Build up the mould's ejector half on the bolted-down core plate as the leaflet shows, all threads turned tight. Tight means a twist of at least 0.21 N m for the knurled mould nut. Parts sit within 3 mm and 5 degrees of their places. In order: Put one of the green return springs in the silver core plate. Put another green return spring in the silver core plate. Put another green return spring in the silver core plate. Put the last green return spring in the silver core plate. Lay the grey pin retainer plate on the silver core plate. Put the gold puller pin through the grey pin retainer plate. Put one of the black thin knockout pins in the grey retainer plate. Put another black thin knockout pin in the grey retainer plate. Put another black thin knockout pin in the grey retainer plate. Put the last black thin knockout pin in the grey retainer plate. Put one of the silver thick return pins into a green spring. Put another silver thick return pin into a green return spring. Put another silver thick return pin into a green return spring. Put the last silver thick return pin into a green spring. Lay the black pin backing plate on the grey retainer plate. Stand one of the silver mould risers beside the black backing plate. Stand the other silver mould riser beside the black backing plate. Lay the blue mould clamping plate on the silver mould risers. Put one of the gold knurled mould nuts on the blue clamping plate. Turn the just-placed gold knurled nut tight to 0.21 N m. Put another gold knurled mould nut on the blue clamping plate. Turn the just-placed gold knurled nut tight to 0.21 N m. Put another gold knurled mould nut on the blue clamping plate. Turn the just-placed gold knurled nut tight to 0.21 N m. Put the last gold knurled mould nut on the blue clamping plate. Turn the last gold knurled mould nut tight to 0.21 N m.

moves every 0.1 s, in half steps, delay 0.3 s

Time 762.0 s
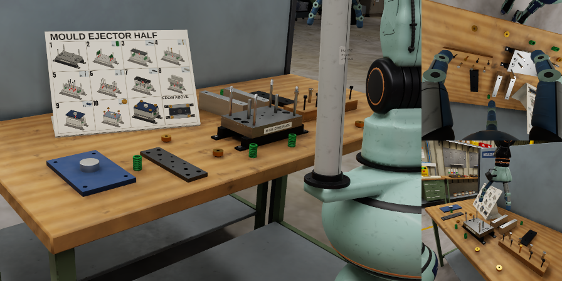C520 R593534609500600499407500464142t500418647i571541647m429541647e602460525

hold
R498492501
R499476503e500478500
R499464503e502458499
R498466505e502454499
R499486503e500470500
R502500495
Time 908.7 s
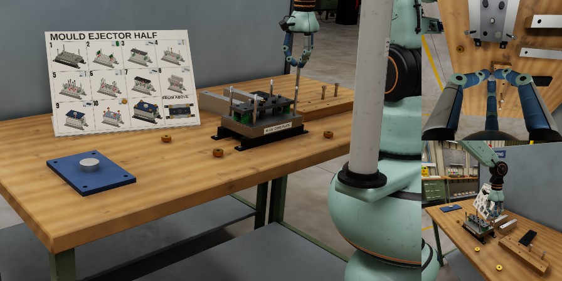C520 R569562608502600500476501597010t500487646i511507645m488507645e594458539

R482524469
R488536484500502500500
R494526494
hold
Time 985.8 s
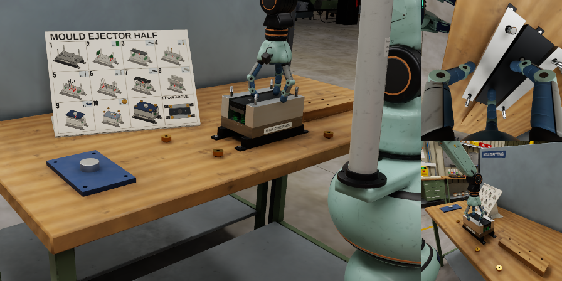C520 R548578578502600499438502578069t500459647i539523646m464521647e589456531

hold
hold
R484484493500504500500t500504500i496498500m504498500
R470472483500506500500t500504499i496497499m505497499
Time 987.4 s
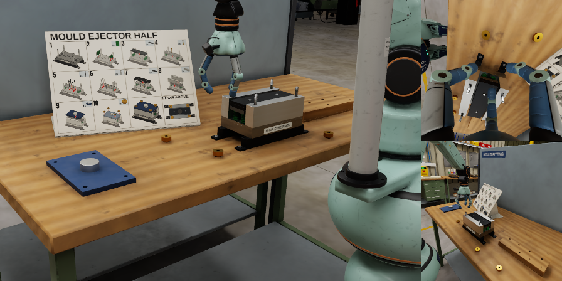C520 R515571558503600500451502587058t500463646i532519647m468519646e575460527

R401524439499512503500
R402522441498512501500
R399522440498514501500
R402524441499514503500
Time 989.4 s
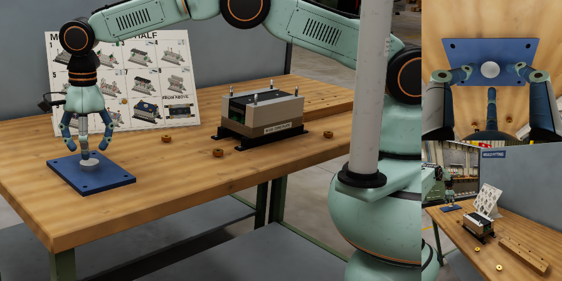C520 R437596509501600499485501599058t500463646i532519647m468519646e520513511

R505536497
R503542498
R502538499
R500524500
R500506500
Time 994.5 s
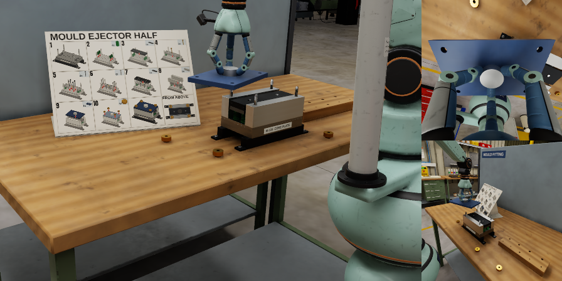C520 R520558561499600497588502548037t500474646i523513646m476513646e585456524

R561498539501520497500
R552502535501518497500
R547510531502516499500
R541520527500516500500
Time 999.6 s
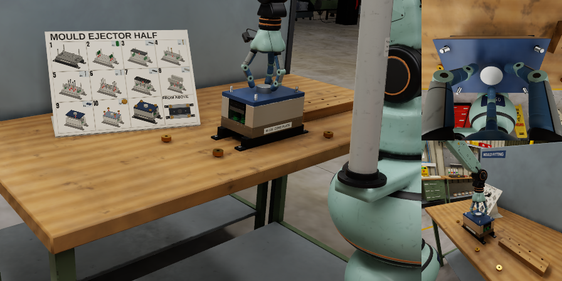C520 R543572585499600499599501516054t500465647i530517647m470517647e588457533

hold
R514484501499482498500t500505500i495498500m505497500
R531468501499464498500
R546470499500456500500t500505500
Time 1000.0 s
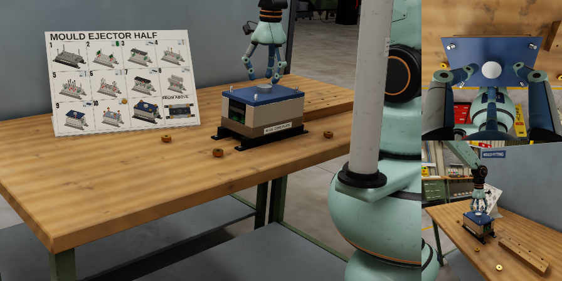C520 R543568585499600499599501516054t500465647i530517647m470518647e589456531

R560482500500452500500t500507498i491495497m509495497
R567492501500450500500t500501500i499499500m502499500
R569500500499448498500m499500500
R582508502501436497500t500498501
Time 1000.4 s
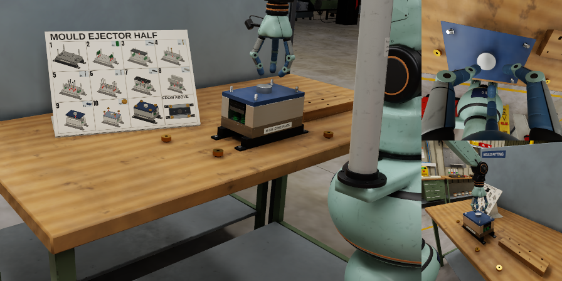C520 R549563585500600499593501537044t500470647i526515647m474515647e593455527

R595518501501424497500
R599536501499418498500
R595556501499414498500
R577576502502414499500
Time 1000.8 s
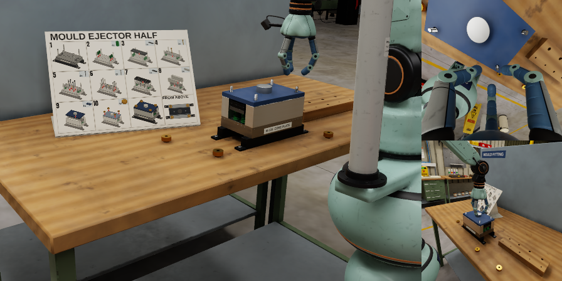C520 R565563586500600499569501572041t500471647i524514647m476514646e599453522

R561592502502414499500
R544604500501414497500
R526604501501418497500
R512588500500438500500
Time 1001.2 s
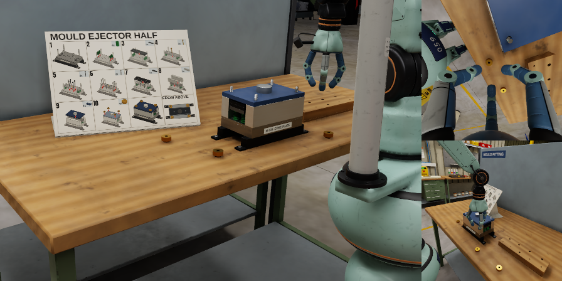C520 R585574586500600499513501599042t500471647i525514647m475514647e601453525

R503568498500460500500
R500536500502480499500
hold
hold
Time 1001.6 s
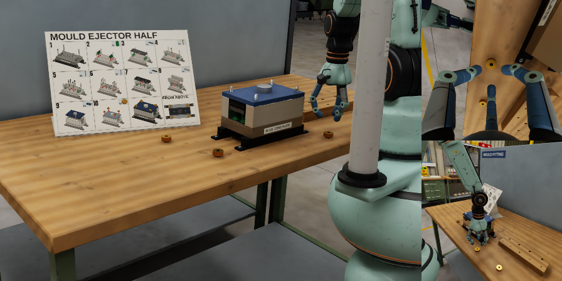C520 R592596586500600498457502590042t500471647i525514647m475514647e598459543

hold
hold
R499516498
R501530497
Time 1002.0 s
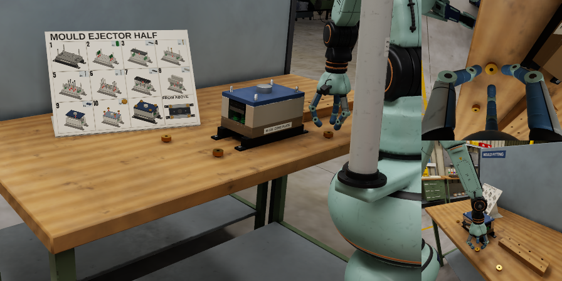C520 R592600586501600499449501586042t500471647i525514647m475514647e597461547

R502536499
R500532500
R499520498
hold
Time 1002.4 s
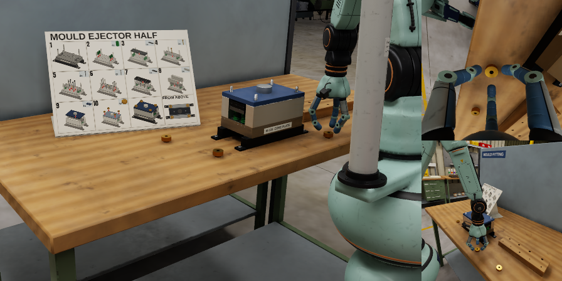C520 R592604586501600499449501586042t500471647i525514647m475514647e596462550

R500500500
hold
Rt500506500i494497500m505497500
Rt500504499i496498499m504498499
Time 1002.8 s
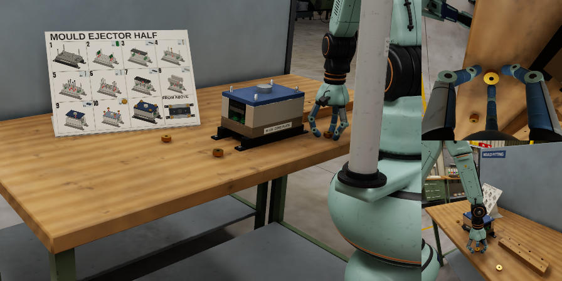C520 R592608586501600499449501586042t500471647i525514647m475514647e595465554

Rt500513495i483491492m516491493
Rt500523489i471484482m529484483
Rt500529484i466480474m534481475
Rt500522489i475485483m525486483
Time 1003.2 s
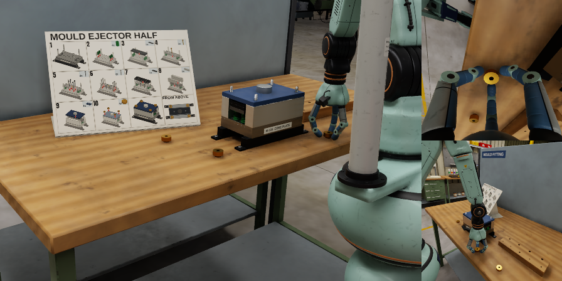C520 R592608586501600499449501586033t500475646i521512646m478512646e596465554

R500496500500498500500t500522488
R500474500500492500500i476484483m525485483
R500446500500478500500t500523487i475484482m525485482
R497424499500448500500i474483481m526484482
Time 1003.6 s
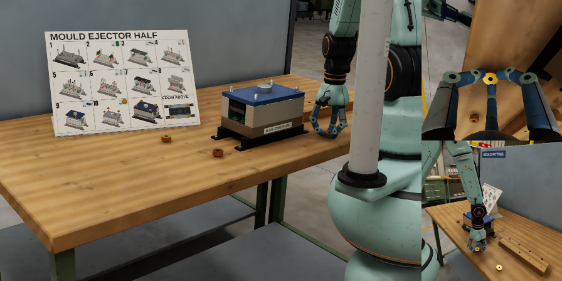C520 R592608586501600499449501586019t500480644i514509643m485509643e595465555

R496408500500418500500t500525485i473482478m528483479
R491404505497406499500
R484404509497404499500
R476408511497404499500
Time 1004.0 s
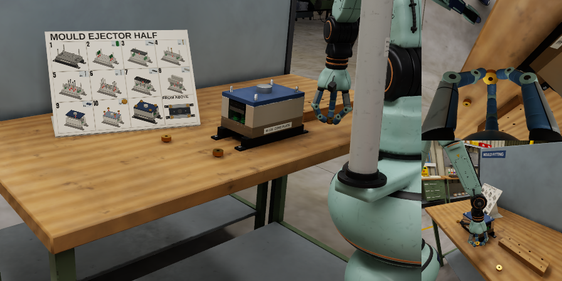C520 R591595586501600500426501568019t500480644i514509643m485509643e598459544

R467412514497404499500
R453422522498402501500
R438434528498402501500
R425456533498404501500
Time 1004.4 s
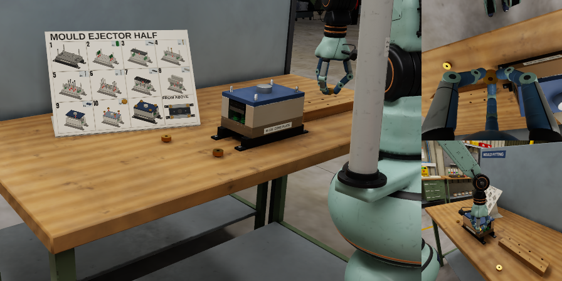C520 R587574588501600499400501501019t500480644i514509643m485509643e601454527

R418478537498406501500
R418492537498410501500
R424500536501418502500
R434504530501428502500
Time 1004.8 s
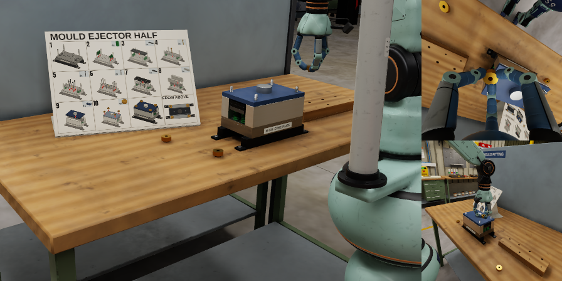C520 R573562594501600499426500433019t500480644i514509643m485509643e600453525

R443508525499436503500
R448514522499442503500t500526485i473481479m527482479
R455520521501446502500
R468530516501456502500
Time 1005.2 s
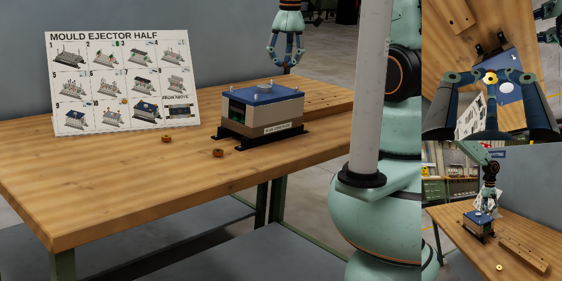C520 R557562601502600499477499403019t500480644i514509643m485509643e593457534

R482538508500470500500
R494526501500484500500
R500508500
R502500499501500502500
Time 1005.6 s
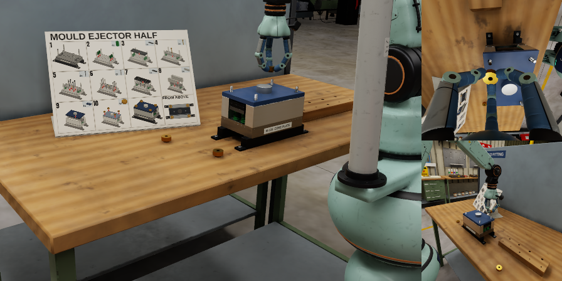C520 R548567605501600499513499401019t500480644i514508643m485508643e587460541

hold
hold
hold
R508504507500486500500
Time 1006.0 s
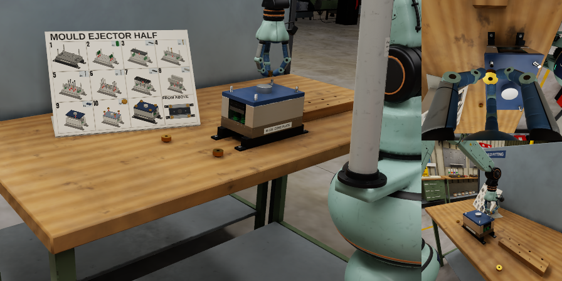C520 R548569605501600499518499402019t500480644i514508643m485508643e586461543

R518510511500472500500t500526484i474480478m527482479
R515510510500480500500
R509508504
R504508500
R501506497
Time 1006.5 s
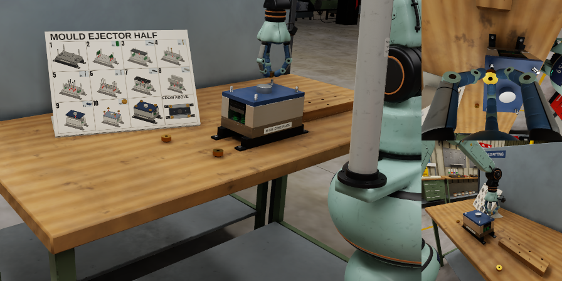C520 R550570606501600499528499404019t500480644i514508643m485508643e586461544

R499504498
R497504499
R497504502
R498502505
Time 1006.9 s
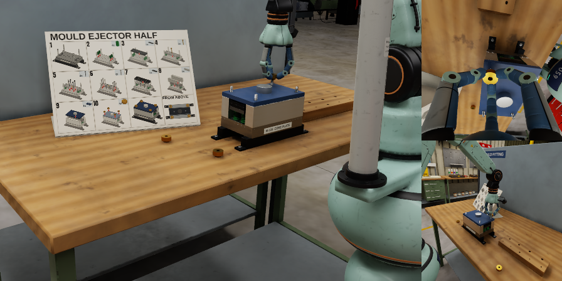C520 R551572607501600499531499405019t500480644i514508643m485508643e586462544

R502500503
R504502502
R503508501
R500512500
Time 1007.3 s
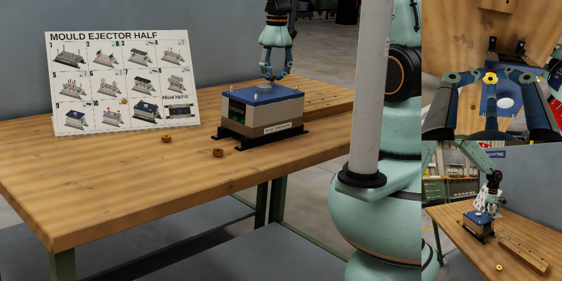C520 R551573607501600499531499405019t500480644i514508643m485508643e586462545

R500510500m526482480
hold
hold
hold
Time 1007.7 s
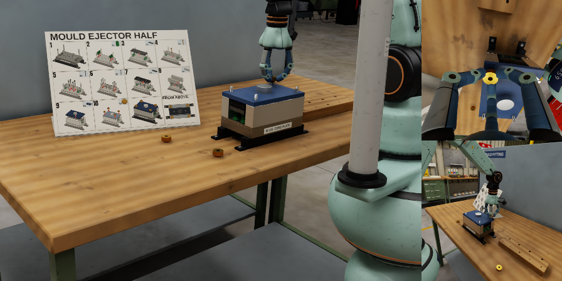C520 R551574607501600499531499405019t500480644i514508643m485508643e585462546

hold
R498502501500542500500
R497502499500586500500
R497500499500604500500
R497502499500604500500
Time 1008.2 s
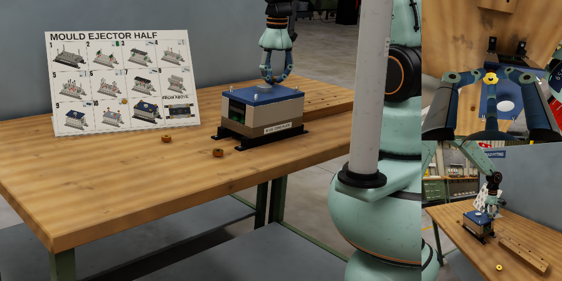C520 R551575607501600499531499405019t500481644i514508643m485509643e585462546

R497502499500604500500
R497500499499602498500
R497502499499604498500
R497502499500602500500
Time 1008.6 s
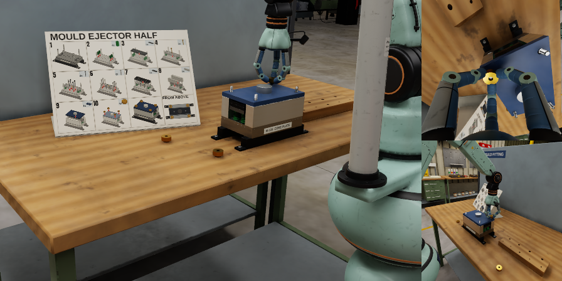C520 R550575607501600499461500408019t500481644i514508643m485509643e585462546

R497502499500604500500m525481480
R497502499500604500500
R497502499500604500500
R497502499501602502500
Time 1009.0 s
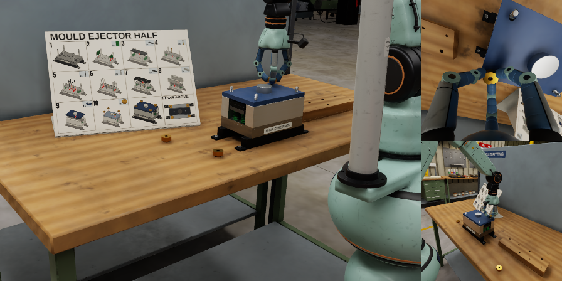C520 R550575607501600499407501462019t500480644i514508643m485508643e585463546

R497502499501604502500i475481479
R497502499500604500500
R497502499500602500500
R497500499501598502500
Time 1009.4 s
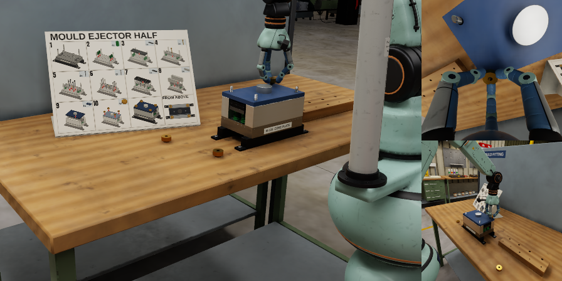C520 R550575607501600499408501538019t500480644i514508643m485508643e585463546

R497500499501562502500
R496502498500522500500t500528483i476480479
hold
hold
